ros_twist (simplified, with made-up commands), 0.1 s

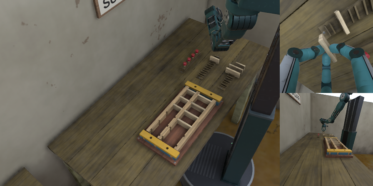R 188 -430 101, 0 0 -100, 98 20 0, 10, tips 0 -12 150, 13 8 152, -10 6 150. Base. Camera 42 968 1260, 30 -57 -77, -92 -39 -7

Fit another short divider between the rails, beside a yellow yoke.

twist: {linear: {x: 0.010, y: 0.056, z: 0.037}, angular: {x: 0.01, y: 0.00, z: 0.26}}
gripper: {position: 0.000}
thumb: {thumb_x: 0.000, thumb_y: 0.000, thumb_z: 0.000}
index: {index_x: 0.000, index_y: 0.000, index_z: 0.000}
middle: {middle_x: 0.000, middle_y: 0.000, middle_z: 0.000}
cmd_vel: {linear: {x: 0.000, y: 0.000}, angular: {z: 0.00}}
